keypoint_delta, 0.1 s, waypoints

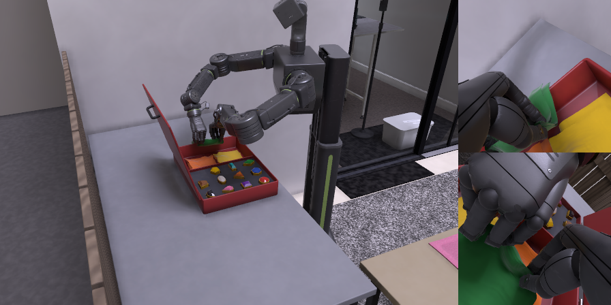R -137 849 1549, 1 100 -1, 38 -2 -92, 0, tips 13 28 105, 14 42 105, 3 39 105, -11 38 102, -24 40 92. L -55 849 1578, -1 100 2, 39 2 -92, 0, tips 9 -26 105, 15 -37 104, 4 -40 104, -11 -39 103, -23 -40 92. Base. Camera 951, -1 51 86, 100 2 0

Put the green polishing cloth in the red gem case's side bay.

R515520465499500499499500499t501521492i502488495m501495497r500501500l500500500 L513520466499500503503501494t506480493i502508497m500503499r500500500l500500500 B500500500
